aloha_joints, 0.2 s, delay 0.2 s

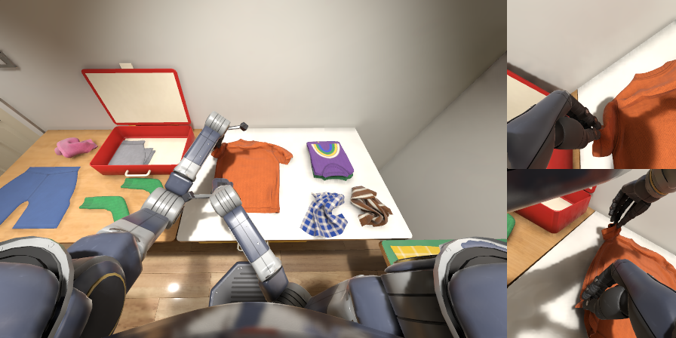R joints -92 26 54 88 -30 -65 37, 407 151 814, -2 25 -97, 100 9 0, 0, tips 14 41 125, 22 51 126, 6 52 127, -13 47 122, -28 49 109. L joints 7 48 -36 61 -3 -76 37, 659 165 852, -3 14 -99, -97 -26 -1, 0, tips 15 -41 125, 22 -53 126, 4 -51 125, -12 -47 122, -28 -49 109. Torso joints 579. Base. Head 0 54. Camera 106 1 1430, 58 0 -81, 0 -100 0
[0.128, 0.831, -0.634, 1.058, -0.048, -1.326, 0.652, 0.00, 0.015, -0.041, 0.125, 0.022, -0.053, 0.126, 0.004, -0.051, 0.125, -0.012, -0.047, 0.122, -0.028, -0.049, 0.109, -1.608, 0.458, 0.945, 1.534, -0.530, -1.126, 0.642, 0.00, 0.014, 0.041, 0.125, 0.022, 0.051, 0.126, 0.006, 0.052, 0.127, -0.013, 0.047, 0.122, -0.028, 0.049, 0.109, 0.579, 0.000, 0.000, 0.000, 0.001, 0.950]

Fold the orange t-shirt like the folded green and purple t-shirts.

[0.092, 0.849, -0.669, 1.072, 0.010, -1.297, 0.502, 0.00, 0.020, -0.082, 0.103, 0.018, -0.028, 0.115, 0.005, -0.040, 0.120, -0.012, -0.048, 0.122, -0.028, -0.050, 0.109, -1.593, 0.338, 0.936, 1.633, -0.342, -1.109, 0.654, 0.00, 0.021, 0.081, 0.103, 0.019, 0.030, 0.115, 0.005, 0.037, 0.119, -0.013, 0.047, 0.122, -0.028, 0.049, 0.109, 0.579, 0.000, 0.000, 0.000, 0.003, 0.950]
